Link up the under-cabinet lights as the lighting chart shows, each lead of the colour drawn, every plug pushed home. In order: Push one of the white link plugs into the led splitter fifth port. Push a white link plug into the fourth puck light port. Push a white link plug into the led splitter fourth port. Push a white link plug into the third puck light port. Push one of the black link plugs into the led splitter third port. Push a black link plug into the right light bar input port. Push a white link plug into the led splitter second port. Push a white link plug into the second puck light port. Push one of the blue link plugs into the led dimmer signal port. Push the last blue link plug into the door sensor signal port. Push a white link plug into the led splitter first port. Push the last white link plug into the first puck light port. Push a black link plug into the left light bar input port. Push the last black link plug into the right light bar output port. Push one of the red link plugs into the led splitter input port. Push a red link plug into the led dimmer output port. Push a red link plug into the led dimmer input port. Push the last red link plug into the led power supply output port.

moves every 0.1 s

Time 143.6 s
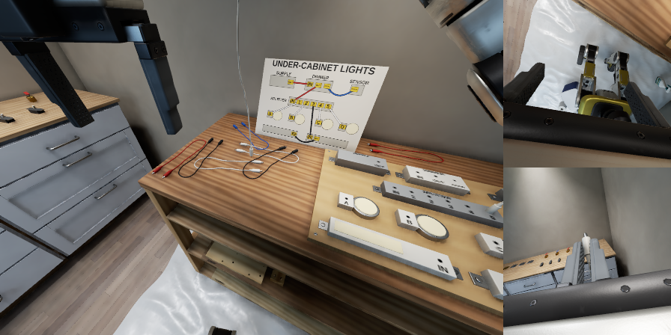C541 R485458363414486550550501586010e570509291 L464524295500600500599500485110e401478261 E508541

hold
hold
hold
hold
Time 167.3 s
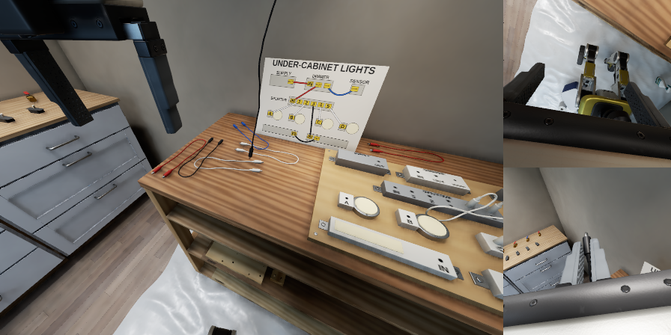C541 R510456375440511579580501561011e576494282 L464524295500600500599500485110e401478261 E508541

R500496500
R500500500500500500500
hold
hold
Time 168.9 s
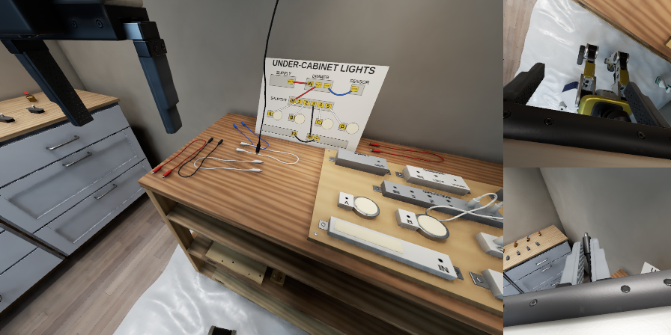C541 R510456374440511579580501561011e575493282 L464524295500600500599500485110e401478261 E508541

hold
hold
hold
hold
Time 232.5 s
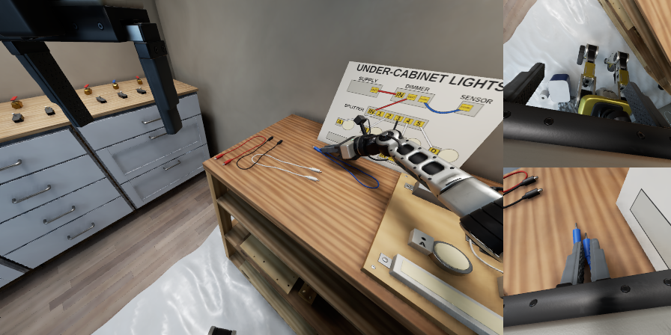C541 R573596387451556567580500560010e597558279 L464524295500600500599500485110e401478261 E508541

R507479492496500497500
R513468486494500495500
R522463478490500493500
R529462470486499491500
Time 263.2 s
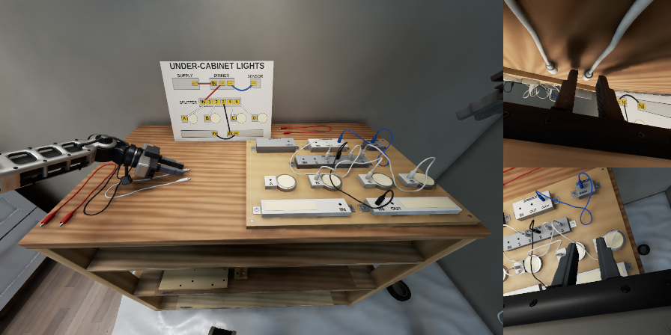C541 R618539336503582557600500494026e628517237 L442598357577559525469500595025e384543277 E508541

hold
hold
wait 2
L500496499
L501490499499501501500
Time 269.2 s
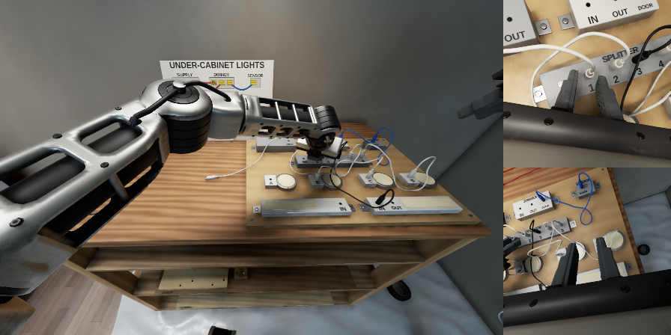C541 R618538336503582557600500494026e628517237 L555586362528581552588501453026e475526307 E508541

L496482493
L494476490500499500500
L491470489499496500500
R499500500 L487467489497493501500
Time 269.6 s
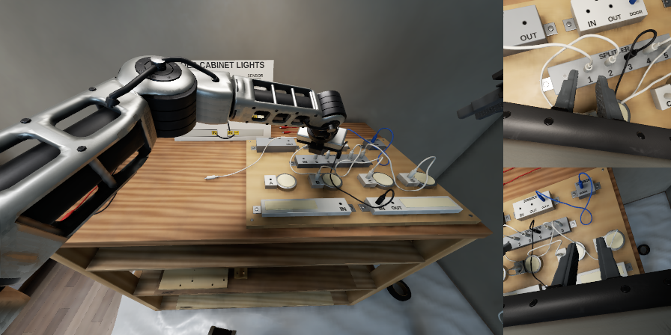C541 R618538336503582557600500494026e628517237 L553577358527581553589500455026e470519308 E508541

R493498501500498500500 L480467491494485502500
R484497502501495500500 L472468493492477503500
R469496504502491500500 L464470496489471502500
R456496506503487500500 L458473498488467501500
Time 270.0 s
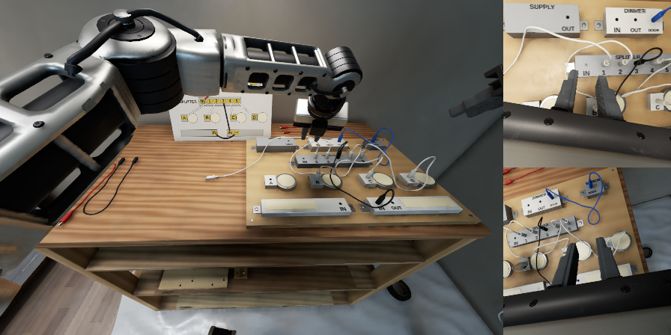C541 R611537336499581558600500501026e627517238 L541563355509587549599499483026e468510306 E508541

R445499508503483500500 L453477499487465500500
R438503508504481500506 L451480499486464499500
R435506508504481501500 L450483499486464497500
R435509508504481502500e493497519 L451485499487464496500
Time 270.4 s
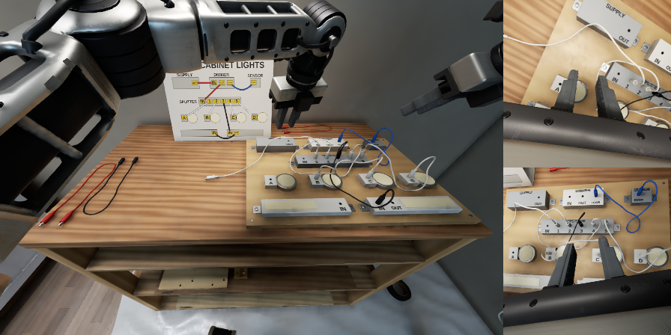C541 R586538340483578560596500527032e625516245 L521554354490595530594499535026e462505306 E508541

R435511508504481502500e491496522 L451486500488464494500
R436512507504481502500e488497526 L452487500490465493500
R436513507503481502500e487501528 L452487501491465492500
R436514506503481502500e484503531 L453488501491465490500
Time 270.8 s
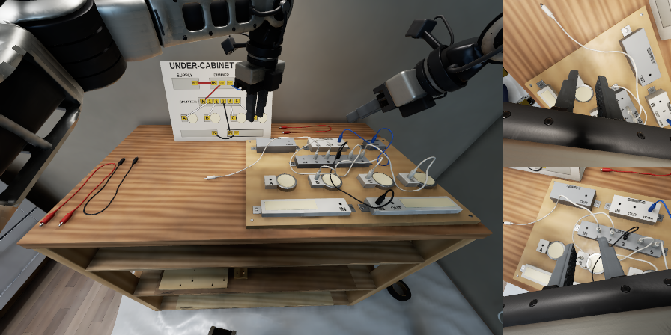C541 R558543343465574557585500553032e621515255 L500548354490599509563499577026e448504307 E508541

R437515506503481503500e482503531 L454488502493465489500
R437516506503481503500 L454489502495465489500
R438518506503481503500 L455490503496465488500
R438519506503481503500 L455491504498465487500
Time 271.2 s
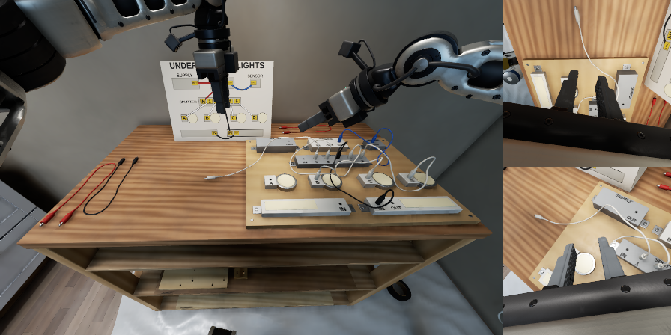C541 R531550346447571547567500575032e612518270 L481543355506600499516500599026e429504305 E508541

R439520505503481504500 L454491506500466487500
R440521504502481504500 L454490506501466487500
R442524504502481504500 L454491507503465488500
R443527505502481504500e460525528 L453492508504465488500e457505473
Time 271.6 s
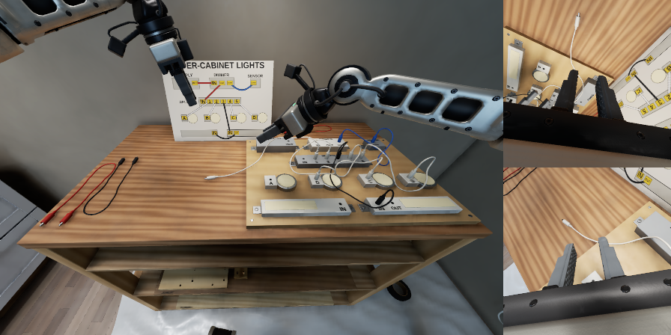C541 R505559347432566532543500590032e597527284 L461539358523597509465500594026e408507297 E508541

R445531504502482504500 L452493509506465489500
R449534503502482504500 L451494509507465490500
R456539502501482504500 L450496509509465491500
R464542502501483503500 L451498509510466492500
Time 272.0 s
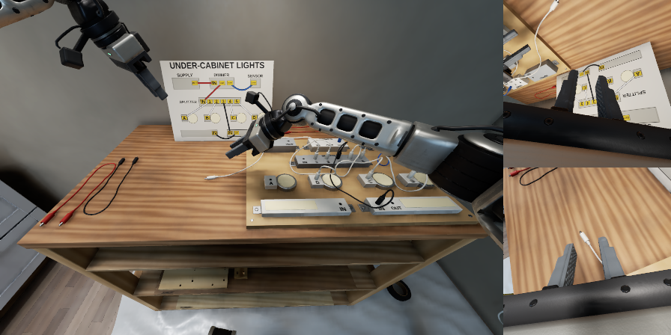C541 R483574349422562512516501599032e578541292 L440537362527590533423500563026e392511284 E508541

R474541500501487503500 L455501508510469494500
R484535500501491502500 L461504507509472496500
R493525500500495501500 L472504505507480497500
R497514500500498500500 L482504503504488499500
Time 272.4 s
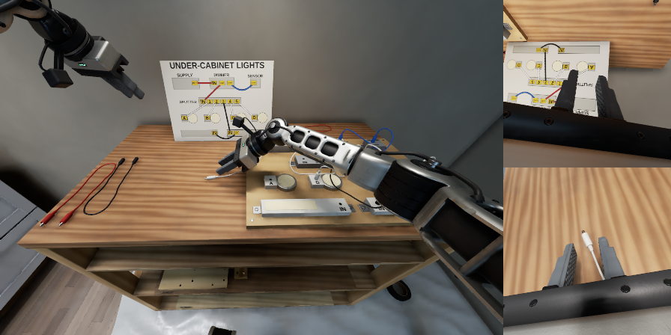C541 R475589349419559501501500600032e565551293 L423538365516583554404501528026e383516275 E508541

R500506500 L491503502502494500500
hold
hold
hold
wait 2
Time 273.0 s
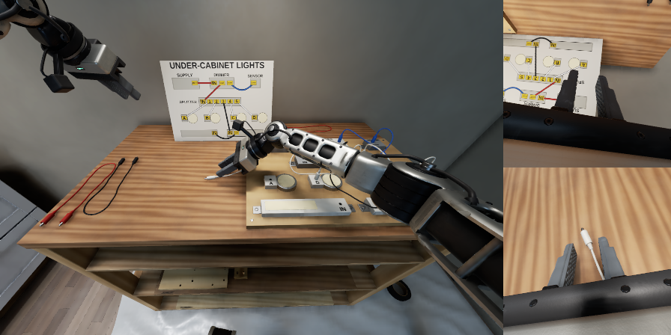C541 R475590349420559501501500600032e565552293 L421538365513582556403500523026e383517274 E508541

R499500501
hold
hold
hold
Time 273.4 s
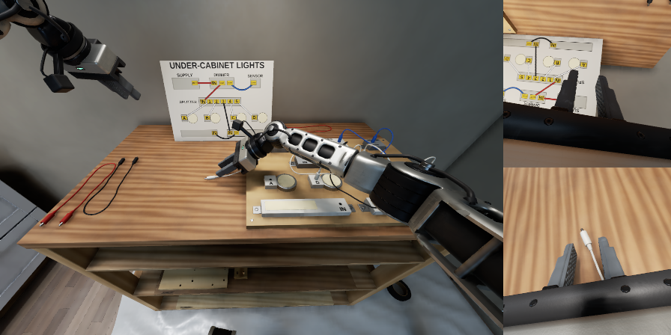C541 R474590349420559501501500600032e564552293 L421538365513582556403500523026e383517274 E508541

R496501500500499501500
R492504500
R487507499500499501500
R484509499501498501500
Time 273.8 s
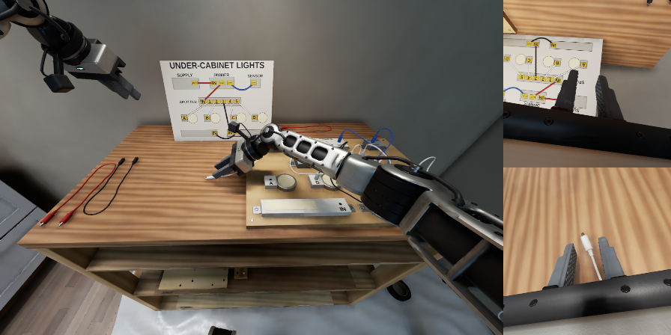C541 R470592349419558499499500600032e561553293 L421538365513582556403500523026e383517274 E508541

R486511499
R491512499
R496510500
R499507500
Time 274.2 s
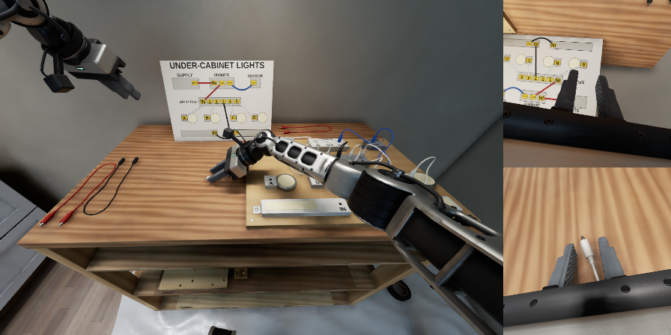C541 R467597349418558499498500600032e555555292 L421538365513582556403500523026e383517274 E508541

hold
R500501500
R500500500500500501468
hold
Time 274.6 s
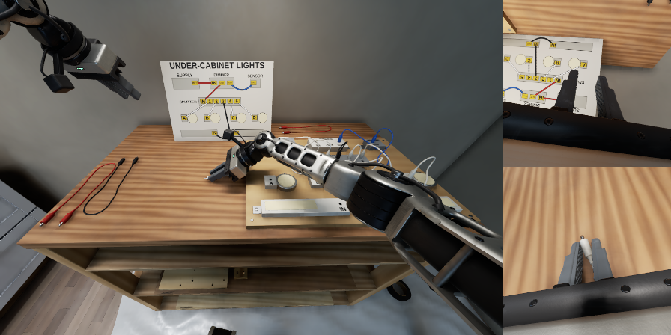C541 R467597349418557499498500600011e555556292 L421538365513582556403500523026e383517274 E508541

R500500500500500500500
hold
hold
hold
R501495500500500499500
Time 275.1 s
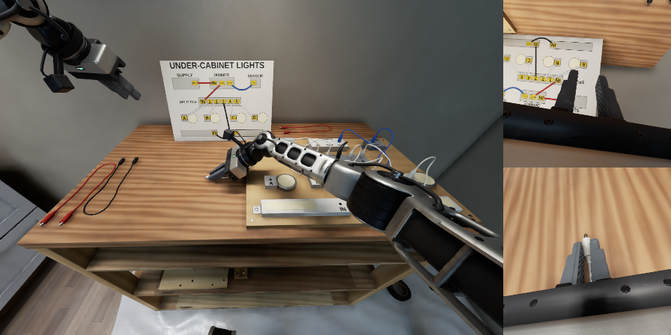C541 R467597349418557499498500600010e555556292 L421538365513582556403500523026e383517274 E508541

R503489500500499497500
R509483499500498491500
R514478498500496484500
R522475496501494476500
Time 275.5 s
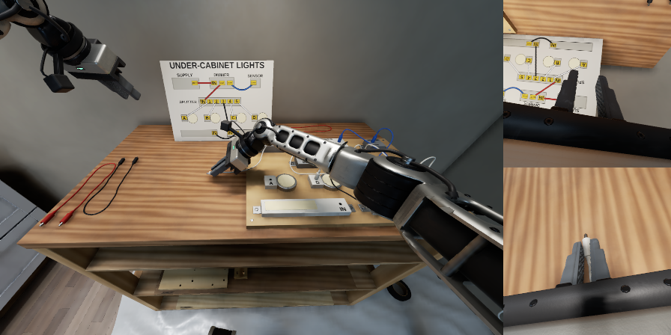C541 R470591348426568497495500600010e557548294 L421538365513582556403500523026e383517274 E508541

R528476493502492469500
R536479492504492464500
R540481491505492462500
R542483490506492462500
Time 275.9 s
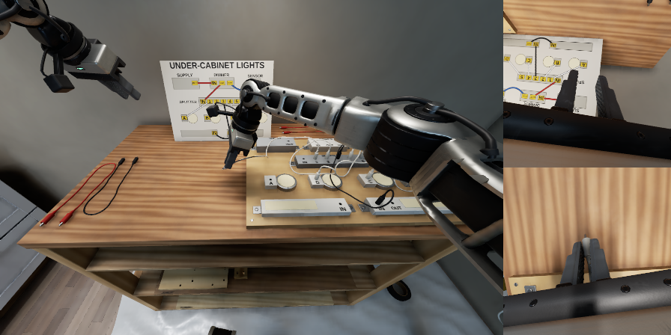C541 R485581345468595495484500599010e553528296 L421538365513582556403500523026e383517274 E508541

R543484490507491462500
R545486490508491462500
R545489490509491463500
R541497491510492466500
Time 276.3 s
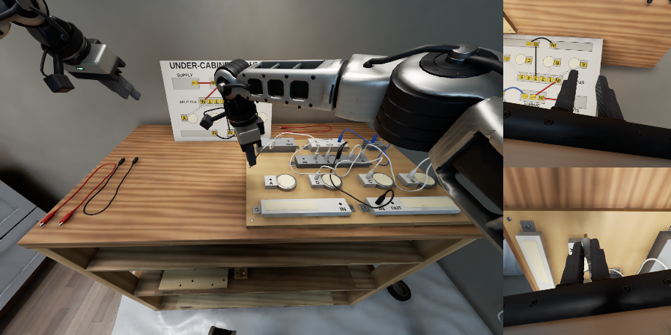C541 R504575341522597507471500596010e549515294 L421538365513582556403500523026e383517274 E508541

R535505493510493470500
R524514495507495478500
R514519498504496486500
R506518499502498493500e492505500
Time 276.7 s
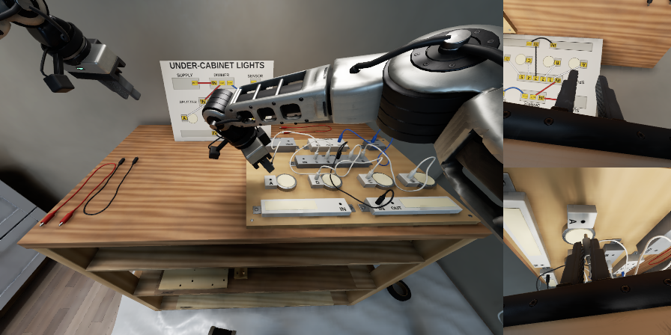C541 R515580339552583520464500593010e546514293 L421538365513582556403500523026e383517274 E508541

R501513499
R500506500
R500503500
hold
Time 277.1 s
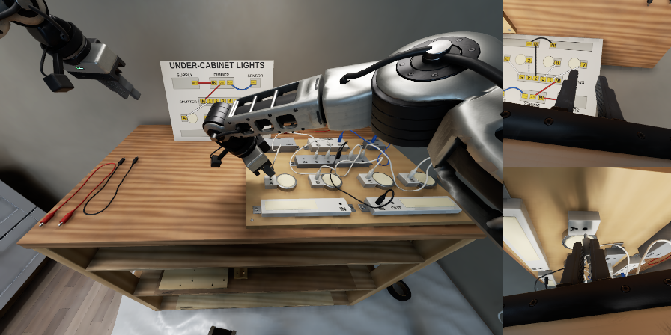C541 R515584339553582521463500593010e545515293 L421538365513582556403500523026e383517274 E508541

hold
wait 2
R500501500
R499503500501500499500
R499504500
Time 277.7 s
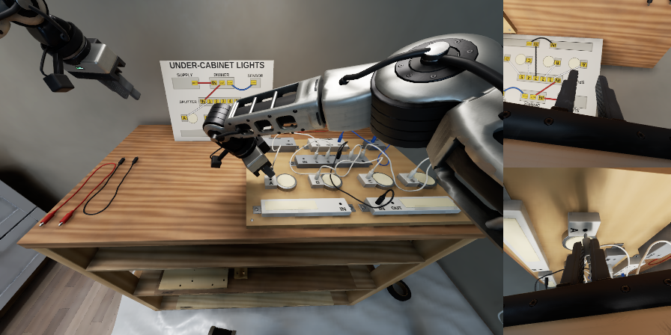C541 R515584339553582521463500593010e544515293 L421538365513582556403500523026e383517274 E508541

R499506500
R500507500
R500508500
R500510499 L500500500
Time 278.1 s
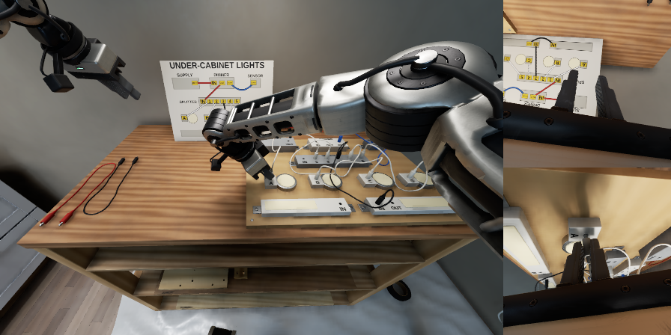C541 R515586339554581522463499593010e544516294 L421538365513582556403500523026e383517274 E508541

R500511499
R500512499
hold
hold
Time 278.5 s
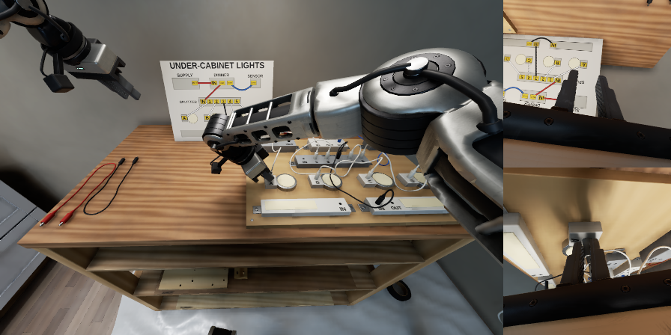C541 R515588339555581522463499593010e543517294 L421538365513582556403500523026e383517274 E508541

hold
R500504499
R500501499498500501516
R500500499
hold
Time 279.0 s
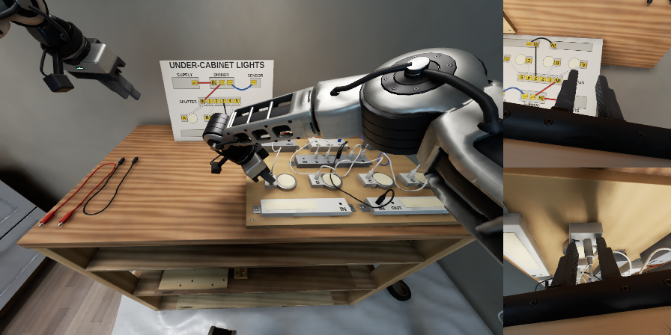C541 R515588338554581521463500593026e543517294 L421538365513582556403500523026e383517274 E508541

R500499500
hold
L500500500
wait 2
R498495500 L494501499501498500500
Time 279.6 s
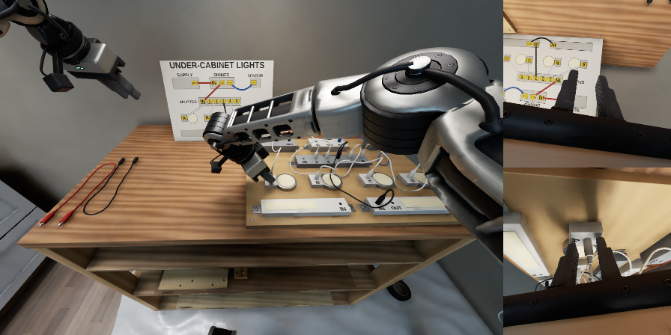C541 R515588339554581521463500593026e544517294 L421538365513582556403500523026e383517274 E508541

R496490499 L486503498503497499500
R492482497 L475511497505495498500
R490476495 L466522496507493498500
R490469495500503502500 L462536496509491499500
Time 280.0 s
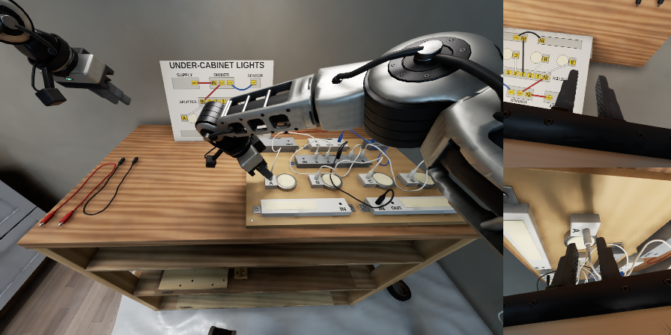C541 R512581337554581521463500593026e542514293 L411543364511577562401501516026e378522267 E508541

R495464494499507504500 L463547496510491499500
R507460494498513508500 L468553497510490499500
R520460493497519511500 L472556498510490500500
R534463493498525515500 L479557499510491500500
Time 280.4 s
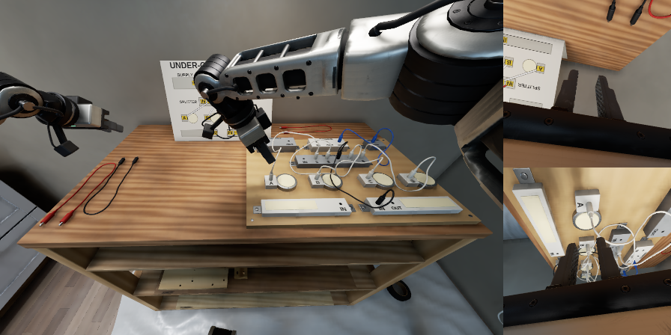C541 R514564335547587510481499598026e549506291 L397565363501567574400500502026e374532254 E509541

R544467494499529517500 L484556499509491500500
R552472496500530518500 L490550499507493500500
R555476497502530518500 L495541500505495501500
R556479498504530518500 L498528500503497501500
